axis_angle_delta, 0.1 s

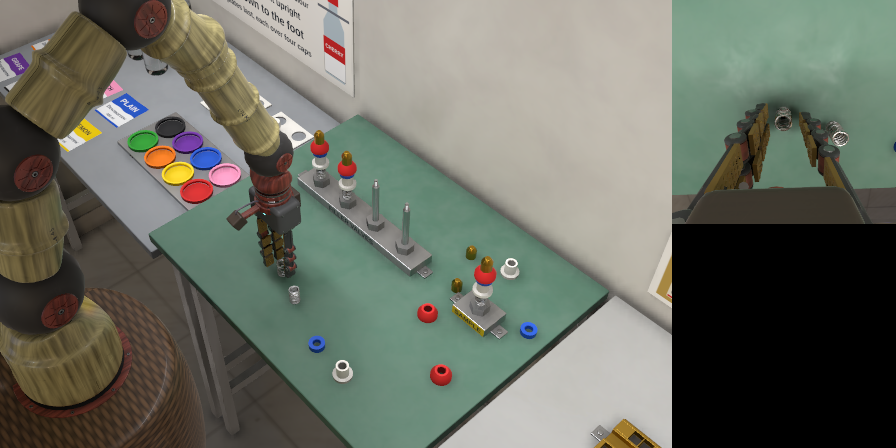R 464 44 41, 0 0 -100, -1 -100 0, 37. Base. Camera -88 -809 1203, 43 53 -73, 76 -65 -3

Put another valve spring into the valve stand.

position: 0.1 0.0 -0.9; rotation: 0.35 -0.93 -0.13 0.3; gripper: 0.0
